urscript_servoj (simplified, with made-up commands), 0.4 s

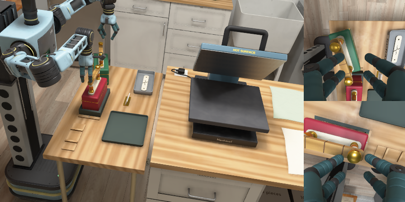R joints 112 42 -92 126 -70 90 -20, 340 -97 214, 0 0 -100, 24 -97 0, 36, tips 18 -26 131, 19 26 131, -19 25 131, -19 -25 131. L joints 114 72 -88 124 -69 106 55, 361 267 261, 0 0 -100, 100 -1 0, 35, tips 18 26 131, 19 -25 131, -19 -25 131, -19 25 131. Torso joints 652. Base. Camera 736 -1334 1090, -4 79 -61, 99 12 9
right: servoj([1.9549, 0.7313, -1.6117, 2.1984, -1.2182, 1.5738, -0.3550])
right: rq_move(173)
right: set_thumb([0.018, -0.026, 0.131])
right: set_index([0.019, 0.026, 0.131])
right: set_middle([-0.019, 0.025, 0.131])
right: set_ring([-0.019, -0.025, 0.131])
left: servoj([1.9936, 1.2585, -1.5330, 2.1664, -1.2100, 1.8561, 0.9544])
left: rq_move(176)
left: set_thumb([0.018, 0.026, 0.131])
left: set_index([0.019, -0.025, 0.131])
left: set_middle([-0.019, -0.025, 0.131])
left: set_ring([-0.019, 0.025, 0.131])
set_torso([0.652])
set_base([0.000, 0.000, 0.0000])

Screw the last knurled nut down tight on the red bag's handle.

right: servoj([1.8544, 0.7665, -1.5290, 2.1760, -1.2701, 1.6510, -1.4045])
right: set_ring([-0.019, -0.026, 0.131])
left: servoj([1.9923, 1.2595, -1.5341, 2.1680, -1.2120, 1.8546, 0.9542])
left: set_thumb([0.018, 0.025, 0.131])
set_base([0.000, 0.000, 0.0001])
